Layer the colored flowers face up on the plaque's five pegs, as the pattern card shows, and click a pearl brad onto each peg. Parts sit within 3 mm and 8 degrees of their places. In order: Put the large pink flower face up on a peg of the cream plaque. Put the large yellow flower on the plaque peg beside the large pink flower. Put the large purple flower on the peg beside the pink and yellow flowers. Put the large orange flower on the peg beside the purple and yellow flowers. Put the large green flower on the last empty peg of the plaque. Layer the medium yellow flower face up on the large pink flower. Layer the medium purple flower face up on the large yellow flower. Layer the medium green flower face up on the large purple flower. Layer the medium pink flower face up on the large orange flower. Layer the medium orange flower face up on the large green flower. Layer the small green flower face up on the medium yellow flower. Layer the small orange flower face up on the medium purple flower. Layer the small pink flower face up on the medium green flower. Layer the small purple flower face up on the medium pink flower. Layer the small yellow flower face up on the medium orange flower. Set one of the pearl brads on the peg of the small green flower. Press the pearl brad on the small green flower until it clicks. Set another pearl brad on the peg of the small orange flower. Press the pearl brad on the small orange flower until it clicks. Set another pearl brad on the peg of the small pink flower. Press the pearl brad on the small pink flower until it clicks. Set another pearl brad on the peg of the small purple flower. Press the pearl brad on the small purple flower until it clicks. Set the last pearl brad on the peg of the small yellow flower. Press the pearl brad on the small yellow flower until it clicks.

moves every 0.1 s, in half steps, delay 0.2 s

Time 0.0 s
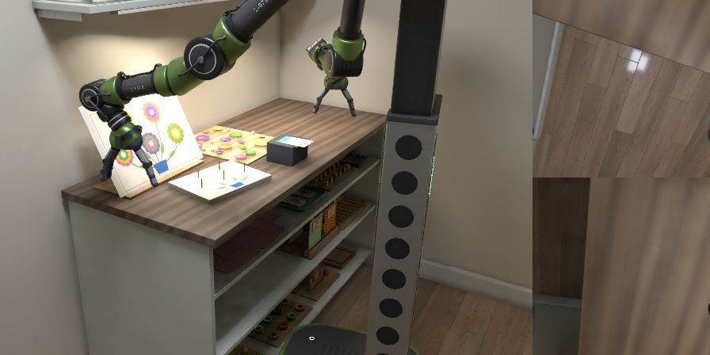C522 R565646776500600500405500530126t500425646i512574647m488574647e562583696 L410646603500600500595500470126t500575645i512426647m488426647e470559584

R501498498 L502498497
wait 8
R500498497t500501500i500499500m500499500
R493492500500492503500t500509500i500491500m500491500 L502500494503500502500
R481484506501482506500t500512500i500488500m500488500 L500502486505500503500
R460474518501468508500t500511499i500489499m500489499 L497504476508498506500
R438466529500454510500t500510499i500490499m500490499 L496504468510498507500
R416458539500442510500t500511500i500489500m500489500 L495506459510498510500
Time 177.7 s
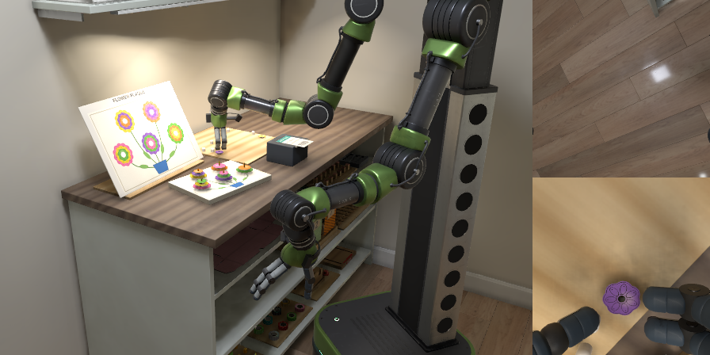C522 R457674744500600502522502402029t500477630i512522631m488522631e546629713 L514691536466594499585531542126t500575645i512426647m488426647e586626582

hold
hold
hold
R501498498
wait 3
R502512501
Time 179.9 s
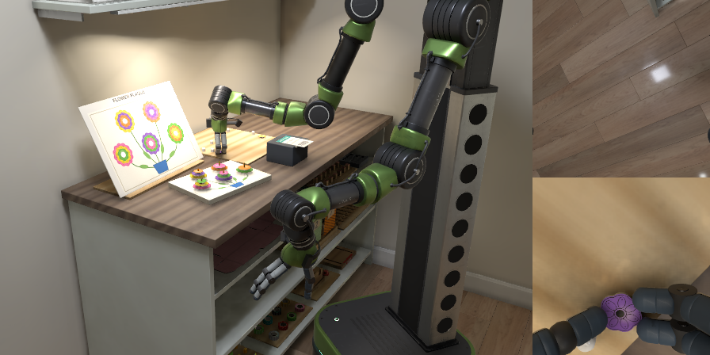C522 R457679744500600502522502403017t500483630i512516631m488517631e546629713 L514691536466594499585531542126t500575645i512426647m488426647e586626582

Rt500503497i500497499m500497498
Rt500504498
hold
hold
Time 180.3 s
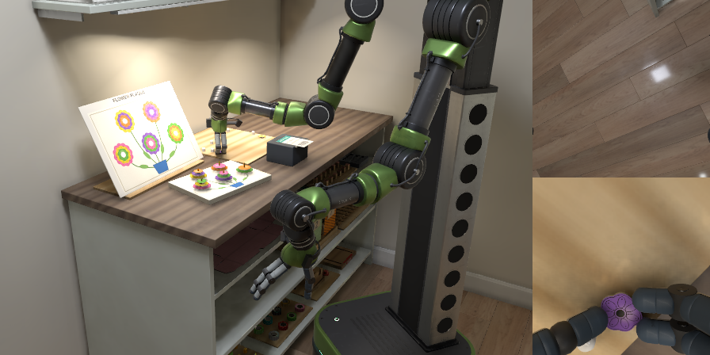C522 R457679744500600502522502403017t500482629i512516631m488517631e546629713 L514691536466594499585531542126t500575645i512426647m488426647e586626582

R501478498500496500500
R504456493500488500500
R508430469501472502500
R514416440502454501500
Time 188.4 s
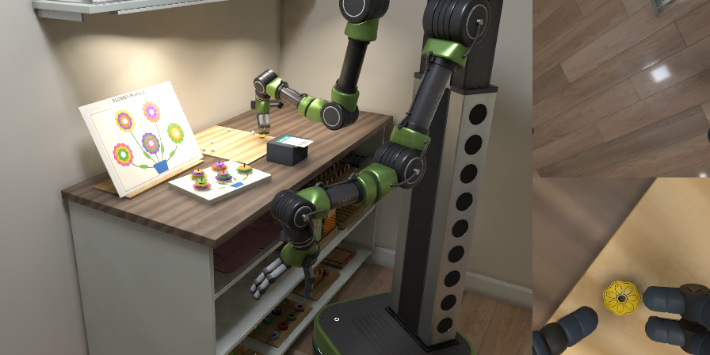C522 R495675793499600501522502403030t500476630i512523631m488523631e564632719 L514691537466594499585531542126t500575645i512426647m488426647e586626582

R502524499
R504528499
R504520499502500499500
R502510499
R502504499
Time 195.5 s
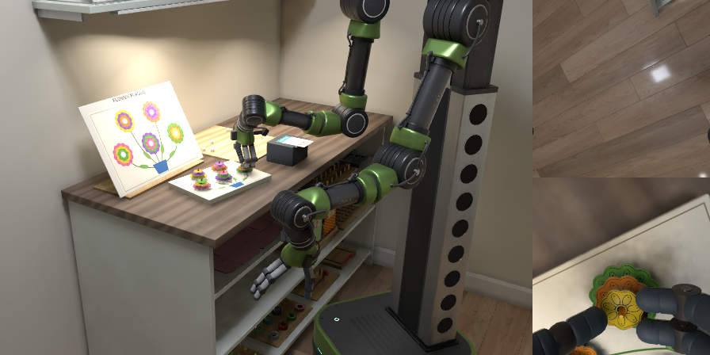C522 R482671694498600509546509411021t500481629i512519631m488518630e570634706 L514691536466594499585531542126t500575645i512426647m488426647e586626582

R496442569496502501500
R493452608496504499500
R492466635496504499500
R494480651
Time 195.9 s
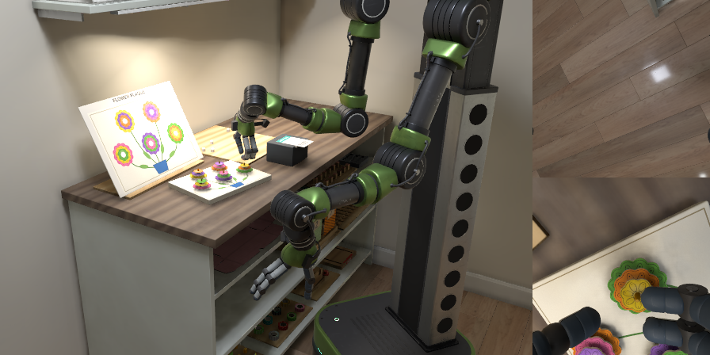C522 R482662700497600507545508411027t500477629i512521631m488521630e570634706 L514691536466594499585531542126t500575645i512426647m488426647e586626582

R498490656498502499500
R500500658
R502506657
R504512657500500500500
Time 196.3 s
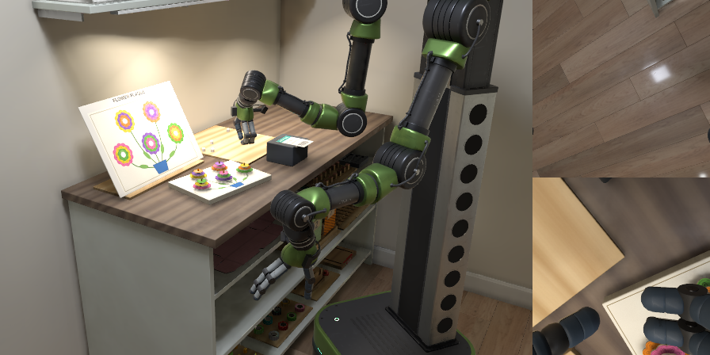C522 R480659725498600504544505410027t500477629i512521631m488522630e570634708 L514691536466594499585531542126t500575645i512426647m488426647e586626582

R506516656500498500500
R508520656498498501500
R508522656
R510526655500498500500
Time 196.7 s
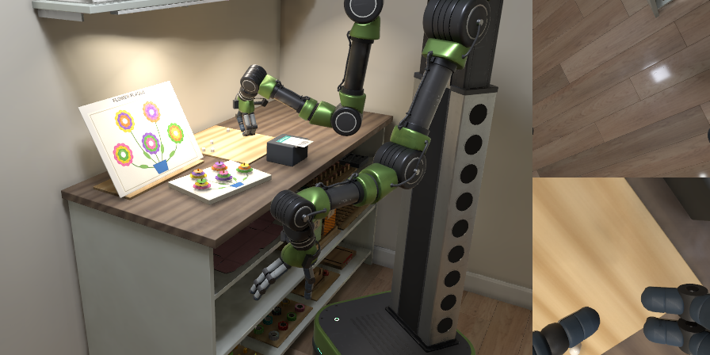C522 R481661751498600503544504410027t500477629i512521631m488522630e568633711 L514691536466594499585531542126t500575645i512426647m488426647e586626582

R512530654500496500500
R514534654499496498500
R515536651499496498500
R513536637500496500500
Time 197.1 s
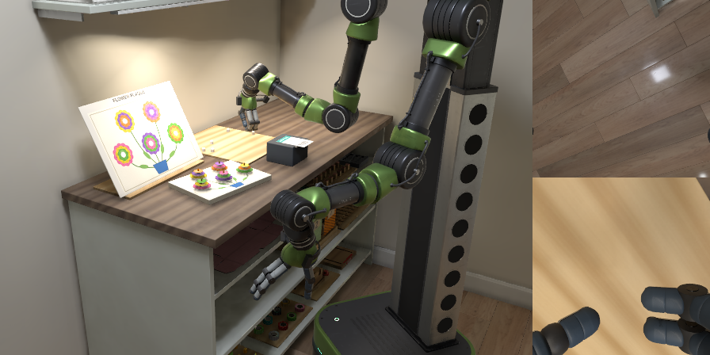C522 R482665776499600502545502411027t500477629i512521631m488522630e562632718 L514691536466594499585531542126t500575645i512426647m488426647e586626582

R512536619498496501500
R511534590498496501500
R509530562
R507520533500498500500
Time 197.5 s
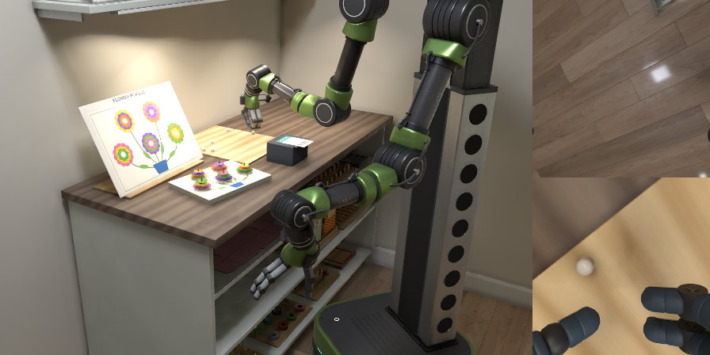C522 R484672799499600500547500412027t500477629i512521631m488522630e556630727 L514691537466594499585531542126t500575645i512426647m488426647e586626582

R504510513
hold
hold
hold
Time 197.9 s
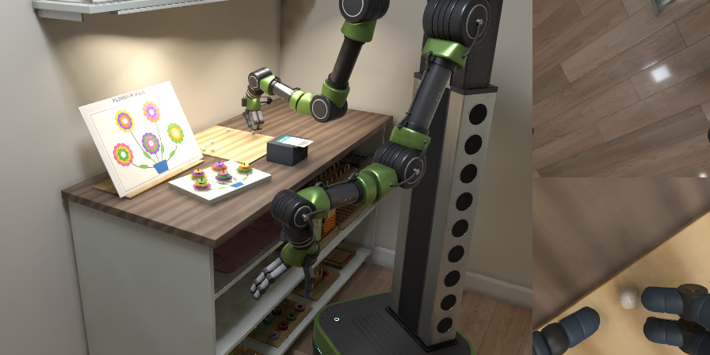C522 R485675805500600500548500412027t500477629i512521631m488522630e555629729 L514691537466594499585531542126t500575645i512426647m488426647e586626582

hold
hold
R501498498
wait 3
R506506498t500504500i500497500m500496500
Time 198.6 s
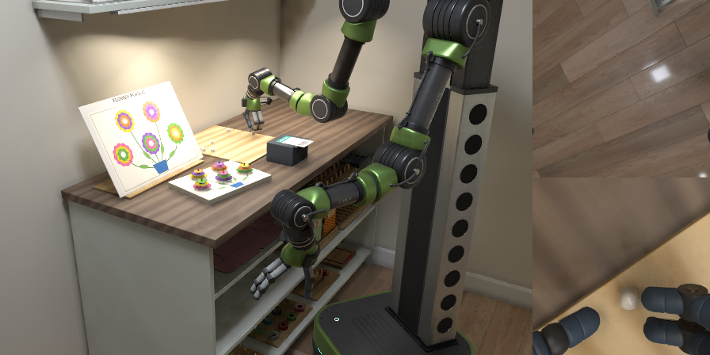C522 R485675804500600500548500412027t500477629i512521631m488522630e555629729 L514691537466594499585531542126t500575645i512426647m488426647e586626582

R508514498t500502500i500499500m500499500
R508520498t500502500i500497500m500497500
R504520499t500501500m500499500
R502518499t500502499i500498499
R502514499t500501500i500499500m500499500
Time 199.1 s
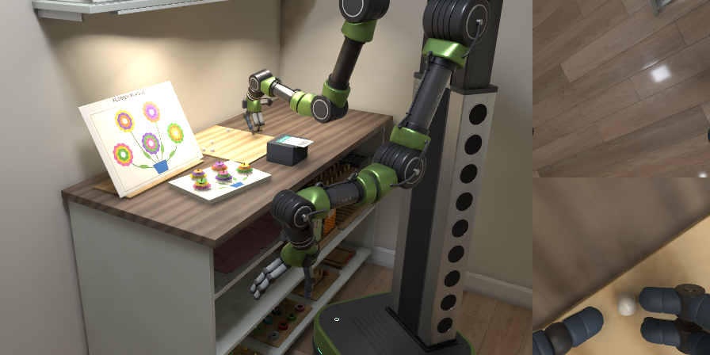C522 R485678804500600500548500412023t500480629i512519631m488519630e556629729 L514691537466594499585531542126t500575645i512426647m488426647e586626582

Rt500502500i500499500m500498500
Rt500500501m500499500
hold
hold
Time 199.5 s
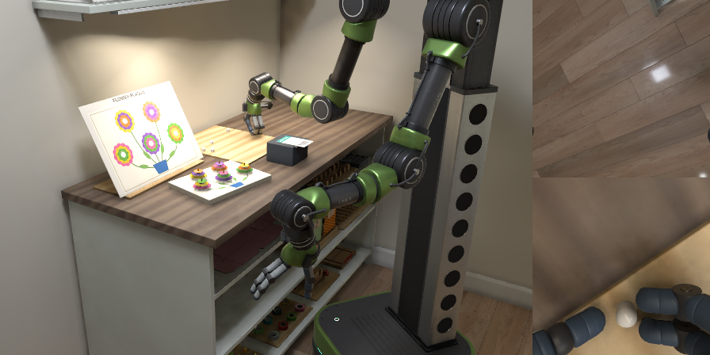C522 R485680804500600500548500412019t500482629i512518630m488518630e556629728 L514691537466594499585531542126t500575645i512426647m488426647e586626582

Rt500505500i500495500m500495500
hold
Rt500505500i500495500m500495500
Rt500505500i500495500m500495500
Rt500505500i500495500m500495500
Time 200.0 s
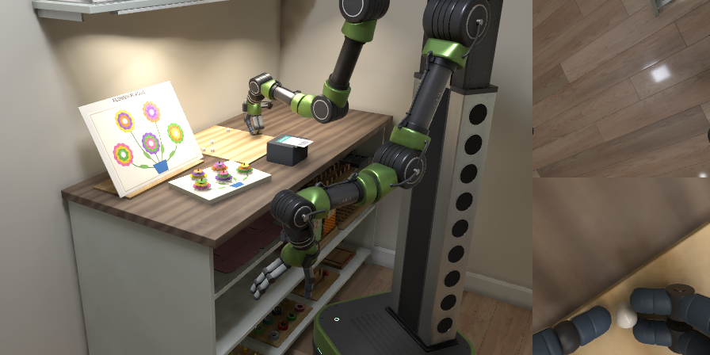C522 R485680804500600500548500412010t500486629i512513630m488513630e556629728 L514691537466594499585531542126t500575645i512426647m488426647e586626582

Rt500505500i500495500m500495500
Rt500501500i500500499m500500499
Rt500502498i500499499m500499499
Rt500504496i500497497m500497497
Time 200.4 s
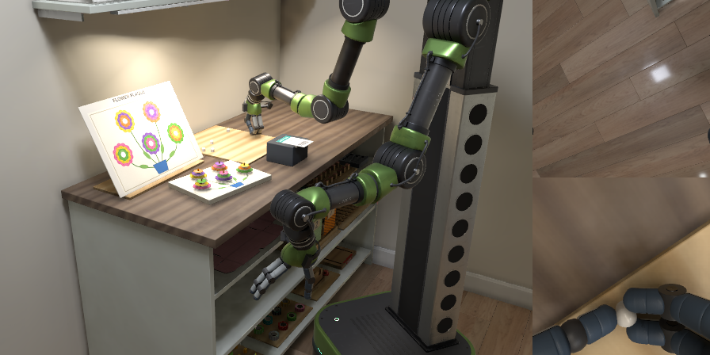C522 R485680804500600500548500412004t500489630i512510631m488510631e556629728 L514691537466594499585531542126t500575645i512426647m488426647e586626582

Ri500496498
Rt500504498m500496498
hold
hold
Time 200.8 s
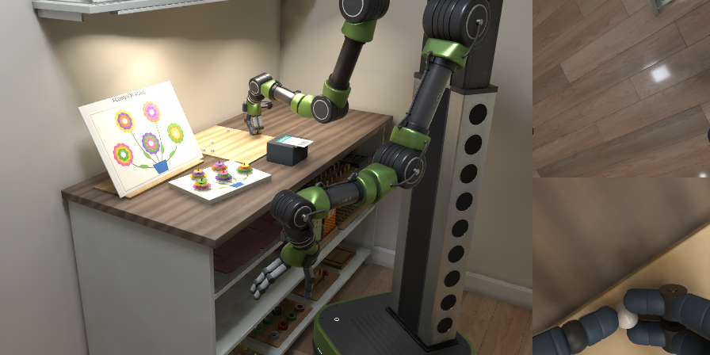C522 R485680804500600500548500412003t500490628i512510630m488510630e556629728 L514691537466594498585531542126t500575645i512426647m488426647e586626582

R500480494
R498460484
R489446453
R480442420
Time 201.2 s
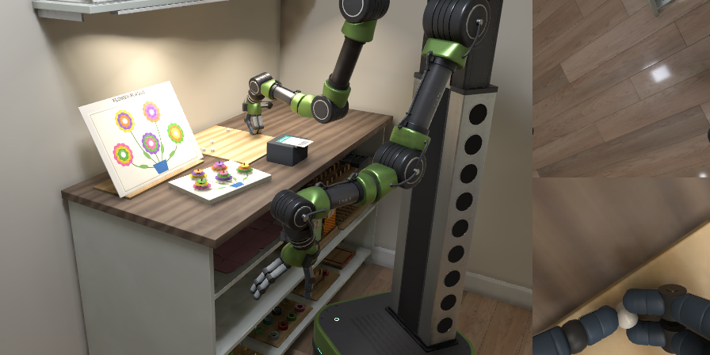C522 R485678803499600500548500412003t500490629i512510630m488510630e556629728 L514691537466594498585531542126t500575645i512426647m488426647e586626582

R470446384499498498500
R463448361
R460454347
R460460343
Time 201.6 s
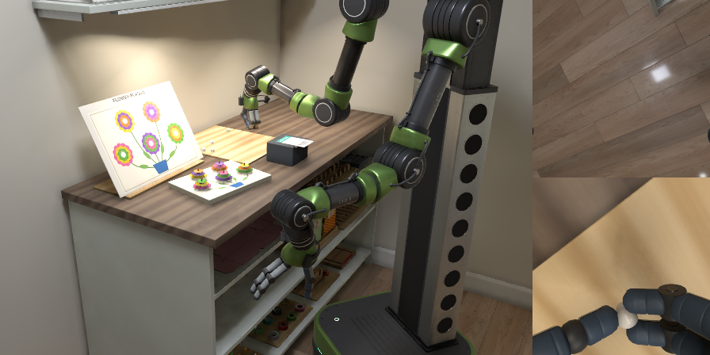C522 R481669787500600500549500413003t500490629i512510630m488510630e558631722 L514691537466594498585531542126t500575645i512426647m488426647e586626582

R460464341
R462468340
R461472338
R461476338
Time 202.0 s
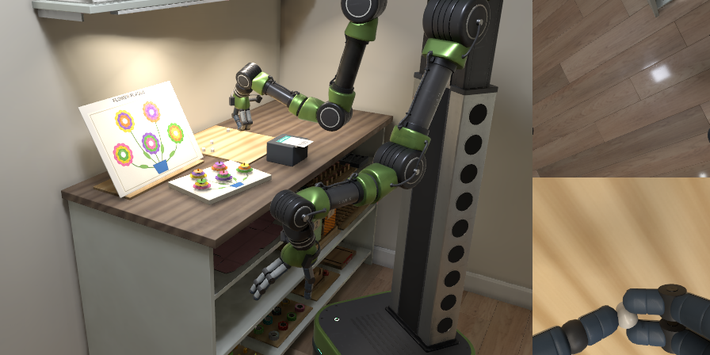C522 R474663761500600501549501413003t500490629i512510630m488510630e559632715 L514691536466594498585531542126t500575645i512426647m488426647e586626582

R461478338
R459480339
R461484338
R461486338
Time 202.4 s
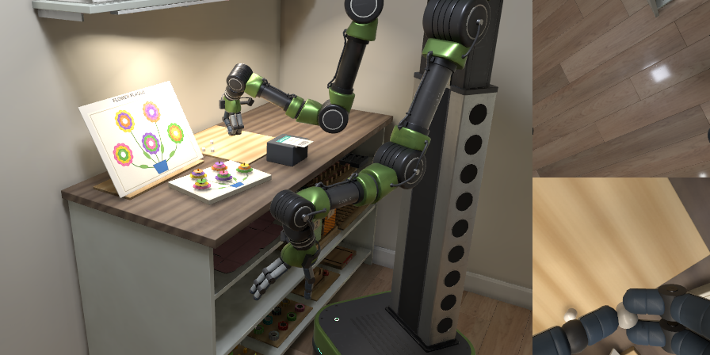C522 R467659734500600501549501413003t500490629i512510630m488510630e557632710 L514691536466594498585531542126t500575645i512426647m488426647e586626582

R461490338
R461490338
R463494336
R463496336
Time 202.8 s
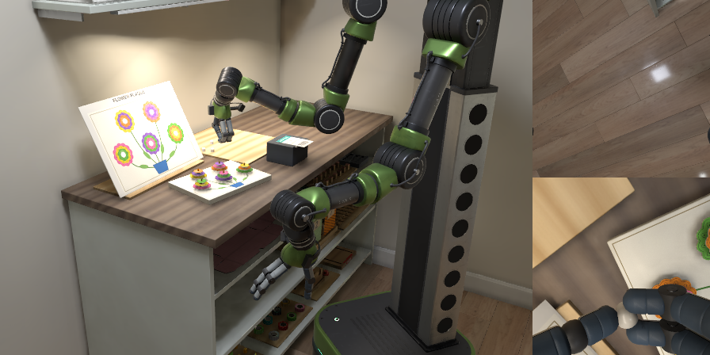C522 R461657707500600501549500413003t500490629i512510630m488510630e550630704 L514691536466594498585531542126t500575645i512426647m488426647e586626582

R463500338
R464502340
R468506353
R472508371
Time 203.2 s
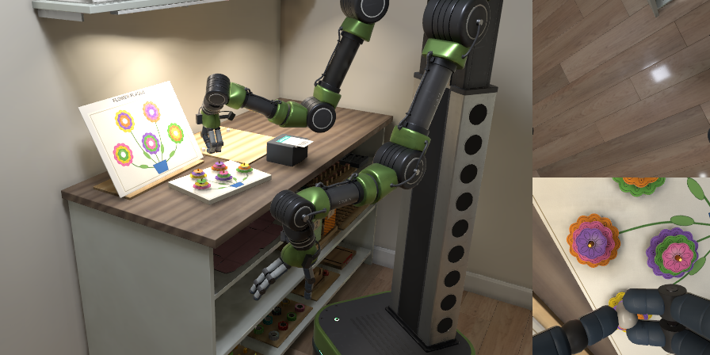C522 R454657680500600501549500413003t500490629i512510630m488510630e540626694 L514691536466594499585531542126t500575645i512426647m488426647e586626582

R480510400
R486510427
R493508458
hold
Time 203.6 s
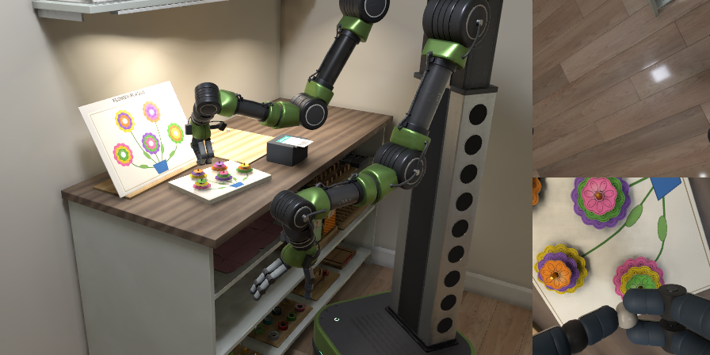C522 R450659661501600501549500413003t500490629i512510630m488510630e533620685 L514691536466594499585531542126t500575645i512426647m488426647e586626582

R501500496
hold
hold
hold
hold
